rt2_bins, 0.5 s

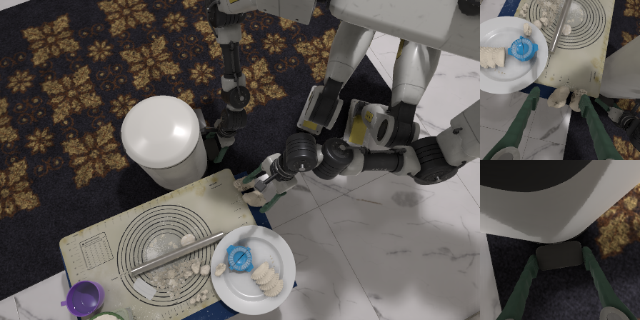R 333 -449 49, 22 -27 -94, -78 -62 0, 94. L 520 -217 355, 34 -28 -90, -64 -76 0, 86. Camera 730 -208 1330, -29 -9 -95, -34 94 1

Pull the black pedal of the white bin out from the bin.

0 85 177 128 128 128 128 82 128 128 128 128 128 128 77
